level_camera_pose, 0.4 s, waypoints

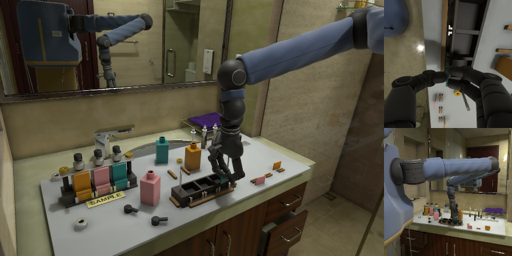R 146 467 747, 5 99 15, -57 -9 82, 0, tips 0 -13 158, 15 9 160, -15 9 160. Base. Camera 1348, 2 37 93, 100 -6 0
R536617437505599515443491582000t500500500i500500500m500500500 B500500500

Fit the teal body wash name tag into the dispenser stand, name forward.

R536619437505599514443491582001t500505498i500495498m500495498
